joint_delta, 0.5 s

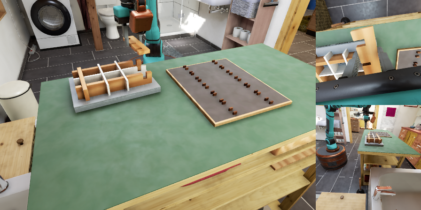R joints 1 20 71 0 89 -32, 863 -16 985, -1 0 -100, -52 86 0, 41. Base. Camera 1592 115 1253, -79 -4 -62, -5 100 0

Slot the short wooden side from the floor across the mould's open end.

R486567423498504549490 B500500500
